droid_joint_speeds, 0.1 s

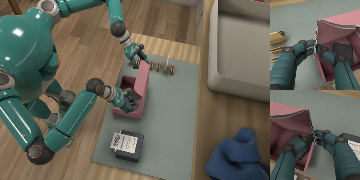R joints 88 60 -45 113 56 -79 139, 612 -116 981, 64 23 -73, 33 -94 0, 0, tips 0 -8 145, 12 6 145, -12 9 147. L joints 102 67 -66 113 -119 66 -34, 612 112 978, 64 -23 -73, -35 -94 -1, 0, tips 0 7 145, 12 -7 146, -12 -9 146. Torso joints 406. Base. Camera 658 -561 1828, -6 53 -85, 97 22 7

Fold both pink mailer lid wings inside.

[-0.05, -0.04, -0.01, 0.13, -0.16, 0.01, 0.13, 1.00, 0.000, 0.000, 0.000, 0.000, 0.000, 0.000, 0.000, 0.000, 0.000, 0.01, -0.09, -0.02, 0.11, -0.20, 0.09, 0.19, 1.00, 0.000, 0.000, 0.000, 0.000, 0.015, -0.016, 0.000, -0.017, 0.008, 0.000, 0.000, 0.000, 0.00]
